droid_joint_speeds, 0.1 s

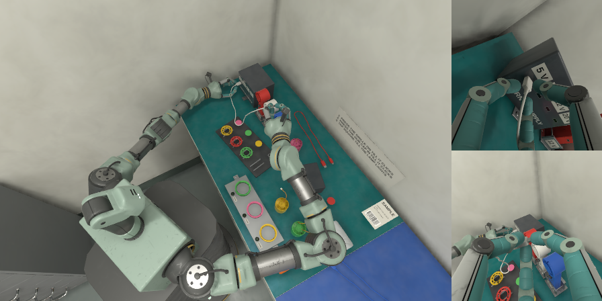R joints 84 41 -73 109 -146 40 -15, 642 -43 344, 72 67 -19, 42 -64 -64, 10, tips 0 -12 146, 12 8 146, -11 5 147. L joints 57 24 -30 28 131 -36 99, 824 315 71, 90 -39 -19, 17 -8 98, 21, tips 0 18 146, 16 -9 147, -16 -9 146. Torso joints 325. Base. Camera 127 -326 1116, 31 35 -88, 64 -76 -8

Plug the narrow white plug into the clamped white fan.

[0.00, 0.00, 0.00, 0.00, 0.00, 0.00, 0.00, 1.00, 0.000, 0.000, 0.000, 0.000, 0.000, 0.000, 0.000, 0.000, 0.000, -0.17, 0.42, -0.45, 0.89, -0.31, 0.41, 0.77, 0.85, 0.000, 0.000, 0.000, 0.000, 0.000, 0.000, 0.000, 0.000, 0.000, 0.000, 0.000, 0.000, 0.00]
